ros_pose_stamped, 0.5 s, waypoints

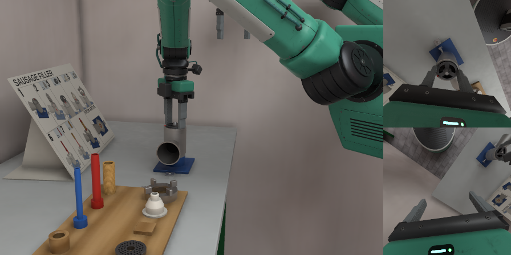R 573 75 369, 0 0 -100, 0 100 0, 110. L 487 370 132, 0 0 -100, -100 -3 0, 52. Camera -384 981 393, 77 -59 -25, -61 -80 2
right_pose: {position: {x: 0.5727, y: 0.0745, z: 0.3689}, orientation: {x: 0.000, y: -1.000, z: 0.001, w: 0.001}}
right_gripper: {position: 0.1100}
left_pose: {position: {x: 0.4873, y: 0.3698, z: 0.1321}, orientation: {x: -0.716, y: 0.698, z: 0.002, w: 0.001}}
left_gripper: {position: 0.0516}

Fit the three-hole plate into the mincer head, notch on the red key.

right_pose: {position: {x: 0.5730, y: 0.0745, z: 0.3687}, orientation: {x: 0.000, y: -1.000, z: 0.001, w: 0.001}}
left_pose: {position: {x: 0.4875, y: 0.3697, z: 0.1319}, orientation: {x: -0.716, y: 0.698, z: 0.002, w: 0.000}}
left_gripper: {position: 0.0666}
